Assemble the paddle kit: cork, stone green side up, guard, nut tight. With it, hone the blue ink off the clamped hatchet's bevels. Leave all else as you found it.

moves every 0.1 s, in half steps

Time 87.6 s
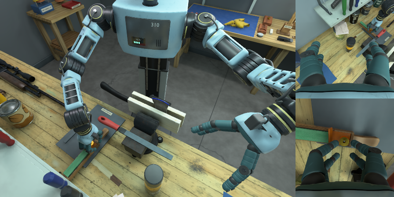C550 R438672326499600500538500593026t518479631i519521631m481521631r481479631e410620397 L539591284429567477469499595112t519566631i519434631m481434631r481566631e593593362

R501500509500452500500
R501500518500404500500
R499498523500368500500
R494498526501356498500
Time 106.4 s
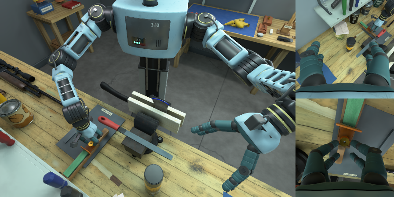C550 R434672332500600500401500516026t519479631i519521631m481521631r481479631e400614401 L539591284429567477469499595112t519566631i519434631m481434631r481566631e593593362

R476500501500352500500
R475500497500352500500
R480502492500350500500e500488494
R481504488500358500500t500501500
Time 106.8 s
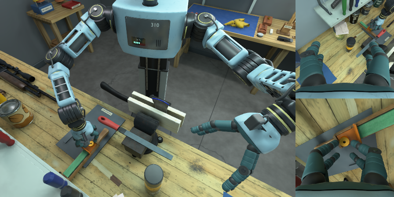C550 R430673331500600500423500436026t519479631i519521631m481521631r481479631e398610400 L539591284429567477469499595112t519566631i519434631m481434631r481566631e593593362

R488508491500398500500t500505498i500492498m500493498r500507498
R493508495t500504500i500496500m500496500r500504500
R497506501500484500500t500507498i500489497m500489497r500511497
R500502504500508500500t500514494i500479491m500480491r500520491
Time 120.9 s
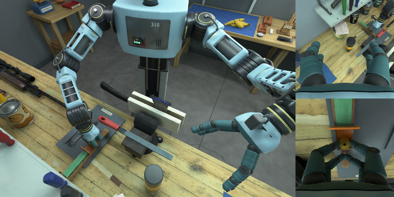C550 R436676330499600499417500556016t517484629i519517630m481505627r481495627e403617400 L539591285429567477469499595112t519566631i519434631m481434631r481566631e592593362

Ri499466481
Ri499466481
Ri499466481
R500510504501512498500i499466481
R501510503501528498500i499466481
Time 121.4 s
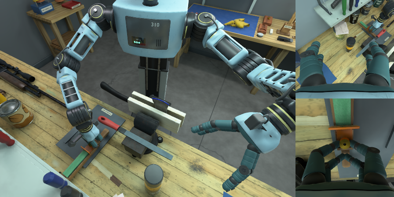C550 R436676330499600499418500558016t518484629i519517630m481505627r481495627e404617400 L539591285429567477469499595112t519566631i519434631m481434631r481566631e592593362

R504510501501536498500i498466481
Ri498466481
Ri498466481
Ri498466481
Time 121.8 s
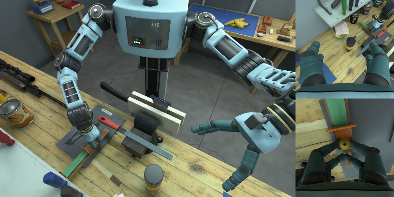C550 R437676330499600499427500569017t518484630i519517630m481505627r481495627e404618400 L539591285429567477469499595112t519566631i519434631m481434631r481566631e592593362

Ri498466481
Rt501521491i498466481
R499510504503506497500i498466481
R502510501503522497500i498466481
R503510499503536499500i498466481
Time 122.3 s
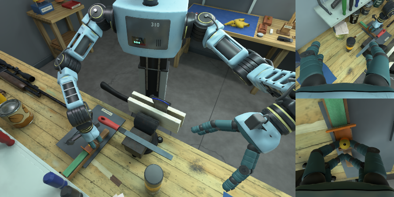C550 R437676330499600499431500572017t517484630i519517630m481505627r481495627e404618400 L539591285429567477469499595112t519566631i519434631m481434631r481566631e592593362

R502510501501532498500i498466481m500481487
R501510503i498466481
R501510503501510498500i498466481
Ri498466481
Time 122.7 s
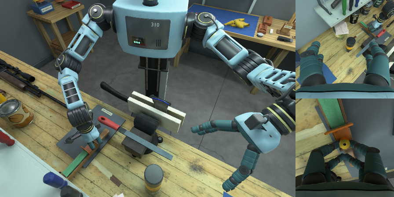C550 R437676330499600499439500579017t517484630i519517630m481505626r481495627e405618400 L539591285429567477469499595112t519566631i519434631m481434631r481566631e592593362

Ri497466481
Ri497466481
R499510504i497466481m500481488
R499508504503498499500t502517493i497472486m500486492r500514491
R498508506503486499500t502514495i497476489m500490495r500510494
R497506507503480499500t501507498i498487496m500495498r500505498
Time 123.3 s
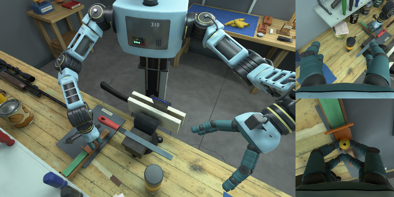C550 R437676330499600499437500577017t517483630i519517630m481505627r481494627e405618400 L539591285429567477469499595112t519566631i519434631m481434631r481566631e592593362

R497502507501480498500t499500500i500499500m500499500r500501500
R498498506t499498500i500502500m500502500r500498500
R498494506501494498500t500498500i500503500m500502500
R499486504i500501499m500501499
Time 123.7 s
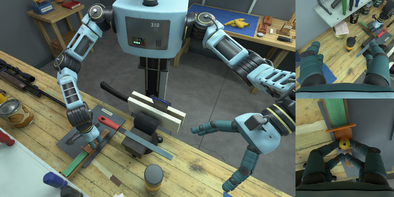C550 R437676330500600500430500571022t517481630i519519631m481507627r481492627e404618400 L539591284429567477469499595112t519566631i519434631m481434631r481566631e592593362

R499478504500496500500t500499500i500501500m500501500r500499500
R499478504500496500500i500499500m500501500
R499484504m500501500
Rt501500500i500501500m500508502r500492502
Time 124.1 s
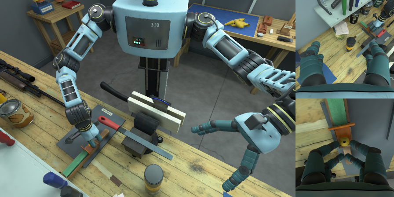C550 R437672330500600500429500570023t517480630i519519630m481508627r481491627e403616400 L539591284429567477469499595112t519566631i519434631m481434631r481566631e593593362

R499496502t501499501m500511503r500490503
Rt501499501i500502501m500511503r500490503
Rt501499501r500493502
Rm500504501
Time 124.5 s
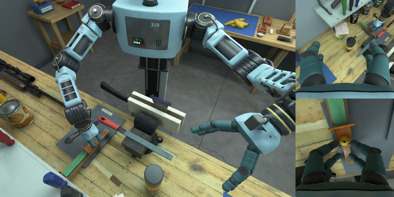C550 R437672330500600500429500570026t518479631i519521631m481519630r481481630e403616400 L539591284429567477469499595112t519566631i519434631m481434631r481566631e593593362

Rm500503501r500497501
R499498502
R499486502500498500500
R499474502501496498500t500494500i500506500m500506500r500494500
R497474501503488497500t500483500i500517500m500517500r500483500
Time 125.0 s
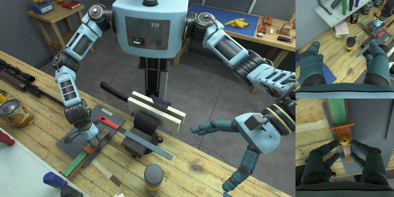C550 R437670330500600500428500569028t519478631i519522631m481522631r481478631e403616400 L539591284429567477469499595112t519566631i519434631m481434631r481566631e593593362

R495484502503482497500
R494492500504476495500
R494498500504476495500
R496498500504478495500
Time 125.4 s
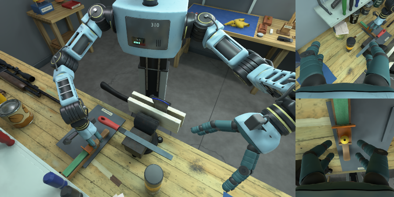C550 R436668330502600503420500561059t519462631i519537631m481537631r481463631e403614399 L539591284429567477469499595112t519566631i519434631m481434631r481566631e593593362

R496500500503484497500
R497500503503490499500
hold
hold
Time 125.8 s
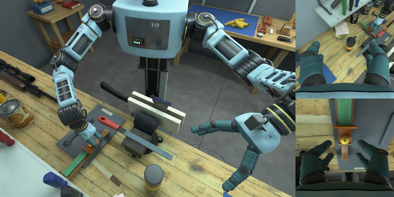C550 R435669330503600505416500554060t519462631i519538631m481538631r481462631e403614398 L539591284429567477469499595112t519566631i519434631m481434631r481566631e593593362

R499498502
hold
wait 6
R499518502
R499536502
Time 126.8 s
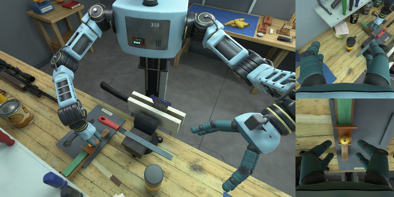C550 R435669330503600505416500554060t519462631i519538631m481538631r481462631e403614398 L539591284429567477469499595112t519566631i519434631m481434631r481566631e593593362

R499550502
R501552503
R501550503498500499500
R499544504
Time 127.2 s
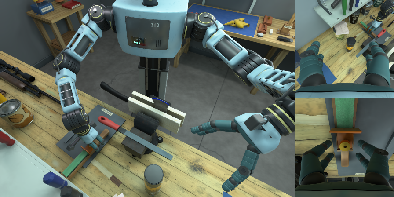C550 R436677330503600505416500554060t519462631i519538631m481538631r481462631e405616398 L539591284429567477469499595112t519566631i519434631m481434631r481566631e593593362

R499530504
R499516504
hold
Rt500505500i500495500m500495500r500505500
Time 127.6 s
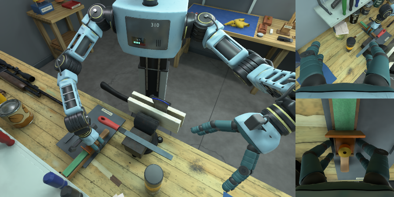C550 R435682330503600504416501554060t519462631i519538631m481538631r481462631e406618399 L539591284429567477469499595112t519566631i519434631m481434631r481566631e593593362

hold
Rt500505500i500495500m500495500r500505500
Rt500505500i500495500m500495500r500505500
Rt500505500i500495500m500495500r500505500
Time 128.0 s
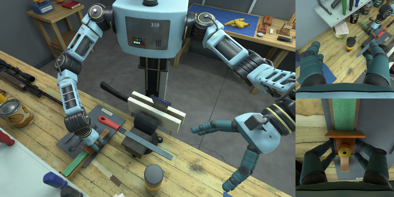C550 R435682330503600504416501554049t519468631i519533631m481533631r481467631e406618399 L539591284429567477469499595112t519566631i519434631m481434631r481566631e593593362

Rt500505500i500495500m500495500r500505500
Rt500505500i500495500m500495500r500505500
Rt500505500i500494500m500495500r500505500
Rt500500499i500499500m500495500r500505500
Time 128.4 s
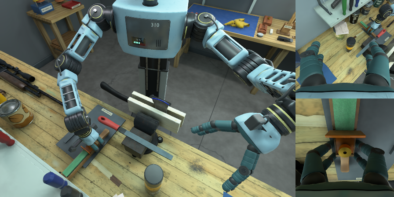C550 R435681330503600504416501554040t519472631i519528632m481527631r481473631e406618399 L539591284429567477469499595112t519566631i519434631m481434631r481566631e593593362

Rt500499500m500495500r500505500
Rm500495500r500505500
Rm500495500r500505500
Rm500495500r500505500
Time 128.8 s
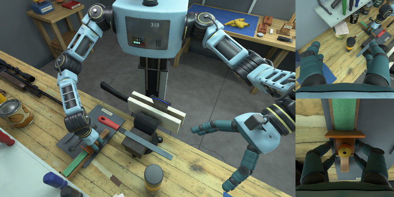C550 R435681330503600504416501554041t519471631i519529632m481521631r481478631e406618399 L539591284429567477469499595112t519566631i519434631m481434631r481566631e593593362

Rm500495500r500505500
Rt500501500i500498500m500499500r500502500
Rt500513496i500480494m500482493r500519492
Rt500525491i500463484m500467482r500534481
Rt500532486i500454473m500457471r500544470
